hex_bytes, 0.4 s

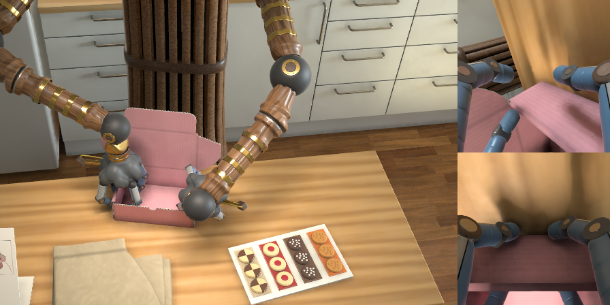R -237 1495 1270, 2 100 1, 76 -2 65, 59, tips 0 -39 179, 39 0 179, -1 39 179, -37 0 178. L 3 1442 1266, 6 65 76, 56 61 -56, 72, tips 0 47 179, 48 0 179, -2 -44 178, -48 -1 179. Base. Camera 2365, 3 71 70, 100 -5 0

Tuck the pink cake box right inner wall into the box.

800800800800800800AED80080080080080080080F7F28037EE7FE8097DB83587A72576B80B9D9800800800800800800800800800800800800800800800
